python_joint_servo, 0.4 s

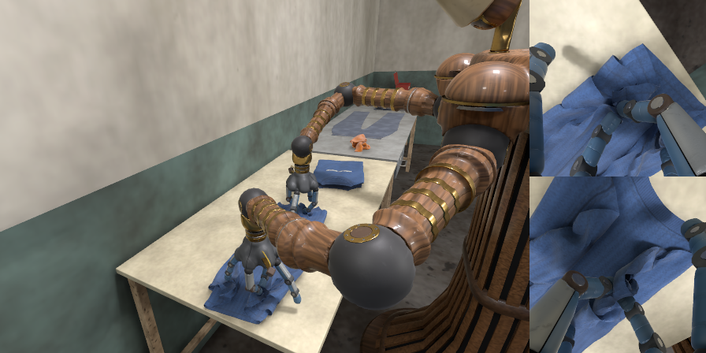R joints 27 94 -109 112 86 -71 -95, 581 -26 868, 1 0 -100, -100 1 -1, 1, tips 0 -12 176, 116 0 177, 0 8 173, -116 0 177. L joints 74 85 -106 117 78 -78 -46, 560 407 845, 0 0 -100, 1 100 0, 0, tips 0 12 175, 115 0 177, 1 -7 173, -116 0 177. Torso joints 293. Base. Camera 219 1002 1492, 42 -82 -39, -90 -43 -6
right.servo_j([0.479, 1.643, -1.899, 1.954, 1.503, -1.233, -1.656])
right.gripper.move(0.001)
right.move_thumb(0.000, -0.012, 0.176)
right.move_index(0.116, 0.000, 0.177)
right.move_middle(0.000, 0.008, 0.173)
right.move_ring(-0.116, 0.000, 0.177)
left.servo_j([1.297, 1.487, -1.844, 2.039, 1.364, -1.364, -0.800])
left.gripper.move(0.000)
left.move_thumb(0.000, 0.012, 0.175)
left.move_index(0.115, 0.000, 0.177)
left.move_middle(0.001, -0.007, 0.173)
left.move_ring(-0.116, 0.000, 0.177)
torso.move(0.293)
base.move(0.000, 0.000, 0.000)

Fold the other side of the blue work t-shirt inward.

right.servo_j([0.507, 1.672, -1.863, 2.058, 1.516, -1.259, -1.587])
right.gripper.move(0.000)
right.move_thumb(0.000, 0.006, 0.163)
right.move_middle(0.000, -0.015, 0.155)
left.move_thumb(0.000, -0.006, 0.163)
left.move_middle(0.000, 0.017, 0.155)
